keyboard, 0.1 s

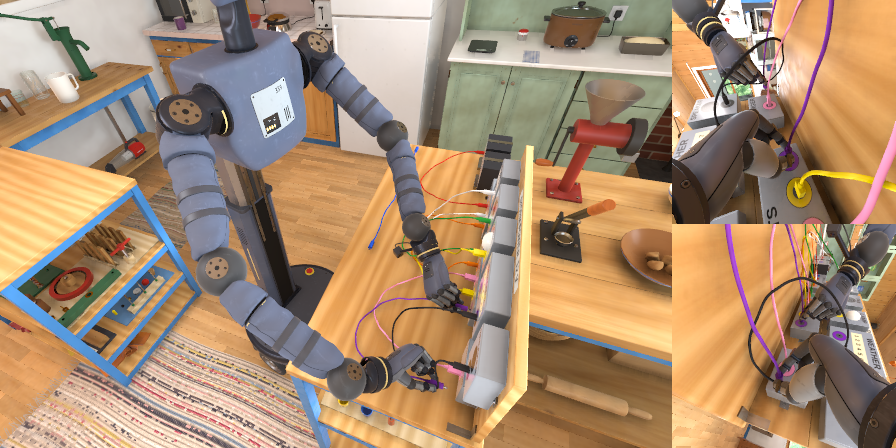R 153 773 287, 75 58 -32, 38 0 92, 2, tips 14 35 125, 16 58 126, 7 45 64, -10 43 56, -22 41 51. L 254 773 472, 73 58 -35, 43 0 90, 0, tips 15 -37 124, 16 -59 126, 7 -45 63, -10 -43 56, -22 -42 51. Base. Camera 1691, -5 70 71, 100 7 0

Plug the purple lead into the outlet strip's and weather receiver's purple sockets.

R> x2 L> d2 s1 thumb 0 -2 0 index 0 1 0
